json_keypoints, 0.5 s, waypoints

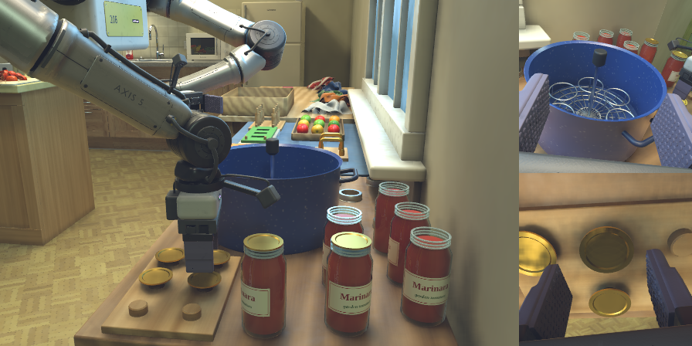R 368 -448 71, 0 0 -100, 13 -99 0, 64. L 273 -54 229, 82 -57 0, -57 -82 0, 86. Base. Camera 535 -1065 378, -13 95 -28, 99 13 0
{"right": {"points": [368.1, -447.8, 190.9, 362.3, -406.4, 70.9, 373.4, -489.2, 70.9]}, "left": {"points": [174.5, 13.4, 228.9, 243.5, -98.1, 229.3, 303.4, -10.7, 228.8]}, "base": [0.0, 0.0, 0.000]}

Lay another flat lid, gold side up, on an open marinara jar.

{"right": {"points": [369.5, -448.8, 159.1, 363.8, -407.5, 39.0, 374.8, -490.3, 39.1]}, "left": {"points": [174.5, 13.2, 229.2, 243.5, -98.4, 229.5, 303.5, -11.0, 229.1]}, "base": [0.0, 0.1, 0.000]}
